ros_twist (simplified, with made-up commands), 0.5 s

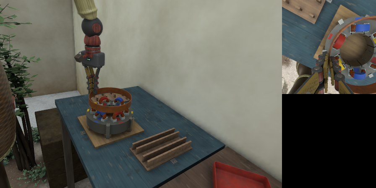R 506 28 162, 1 -1 -100, 51 -86 1, 2. Base. Camera 245 -685 509, 55 72 -42, 82 -56 10

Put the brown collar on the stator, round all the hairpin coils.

twist: {linear: {x: 0.002, y: 0.000, z: -0.073}, angular: {x: -0.01, y: 0.00, z: 0.00}}
gripper: {position: 0.000}
cmd_vel: {linear: {x: 0.000, y: 0.000}, angular: {z: 0.000}}
